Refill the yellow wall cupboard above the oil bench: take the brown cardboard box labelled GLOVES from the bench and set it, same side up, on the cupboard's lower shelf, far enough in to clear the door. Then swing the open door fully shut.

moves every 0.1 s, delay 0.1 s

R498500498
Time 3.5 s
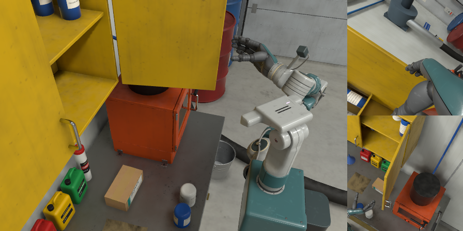C543 R550624464402488517518496598096t515488623i521606624m504606625r487607622l472604602e632678483

Rt500499499i500502499
Rt500492497i500509496m500505498r500503499
Rt499485492i500517490m500514492r500509495l499505497
Rt501480487i500522484m500516489r500515490l499511492
Rt501483487i500517487m500515488r500517488l498518484
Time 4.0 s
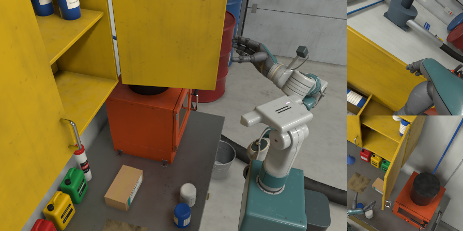C543 R550624464402488517518496598096t515477618i521616620m504615621r487612619l471607601e632678483

Rt499491492i500510491m500509492r500511491l499513487
Rt500495495i500504495m500508493r500508494
Rt500498497m500505496r500506495l499504495
Rt500501500i500498501m500501500r500502499l500503497
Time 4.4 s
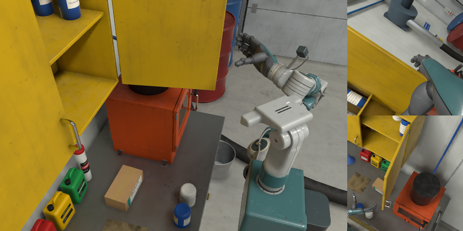C543 R550624464402488517518496598096t515464607i521629608m504630609r487629607l470623586e632678483

R494501498500499498500t500507506i500491508m500493507r500492506l501497504
R487503496500497496500t500512510i500488510m500488510r500487510l502491510
R474507494500493492500t500511509i500491507m500489509r500494504l502490510
R462511491499490487500t500504503i500497501m500498500r500496503l501494505
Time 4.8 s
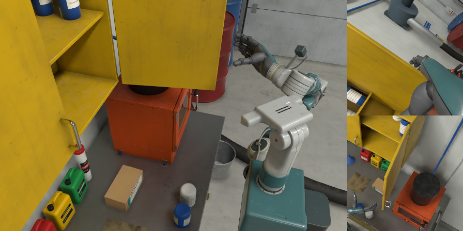C543 R545626463401494512513495599096t515474616i521619617m504620618r487619614l471616593e631676483

R451516490499486484500t500495496i500498501m500498501r500498502l500498501
R445521489499484482500t500497497i500498501m500498501l500500501
R443527490500482482500t500500499
R445531491501481484500t500503502i500499501
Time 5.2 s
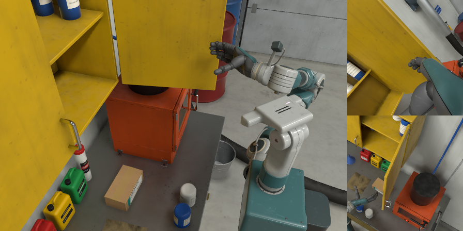C543 R527634458401516494493495600096t515472614i521617617m504618619r487618616l472614595e625669485

R449537493502481486500t500504503
R452542494503481487500t500506503i500497502m500498501
R456547495504482489500t500514505i500492503m500495501
R461551497505483491500t500501501i500499500m501500500
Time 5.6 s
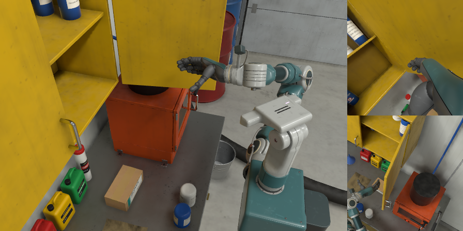C543 R506651455412536469466496594096t515478617i521615619m504616620r487617616l472614595e614671492

R466554498506484493500t500497499i500503498m500502499
R469557499507485495500i500505498
R472558500507486496500
R475559500507487496500
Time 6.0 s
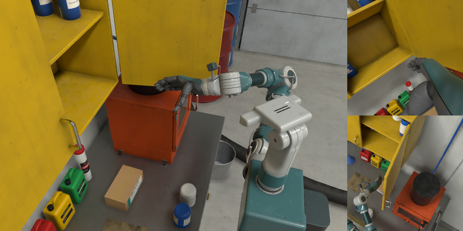C543 R491677454426548453443491582096t515478617i521616618m504616619r487617616l472614595e605685500

R476559500507489496500
R477559500508490497500
R478559501508491497500e486549506
R479559502507491497500e485551501
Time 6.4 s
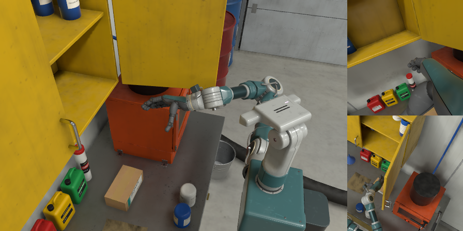C543 R482703456436556448430486570096t515478617i521616618m504616619r487617616l472614595e597705504

R478559503507492497500e487547499
R478559503506493497500
R478558504506493497500
R478558505506493496500
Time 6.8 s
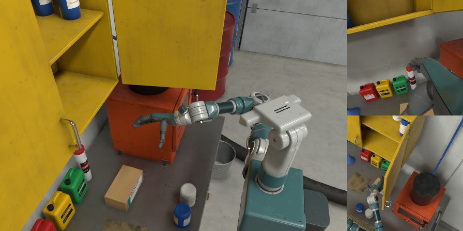C543 R473728458445564446422483560096t515478617i521616618m504616619r487617616l472614595e591723503

R478558506506493496500
R478558506506494496500
R478558507506494495500
R477558507506494494500
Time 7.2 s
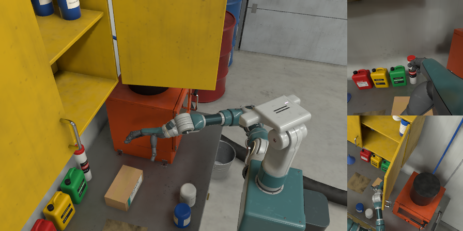C543 R463753461455572447415483550096t515478617i521616618m504616619r487617616l472614595e584736499

R476557508505494494500
R476557510505494494500
R476555512506494494500
R476555513506494493500
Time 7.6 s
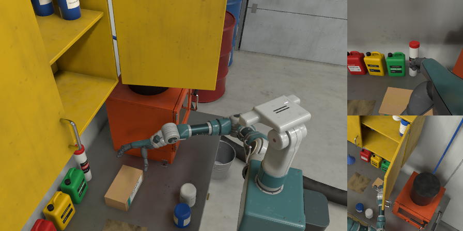C543 R453778465466579449410488541096t515478617i521616618m504616619r487617616l472614595e573744495

R477551514505494492500
R479545515505495492500
R485534513505496494500
R491522509504498496500
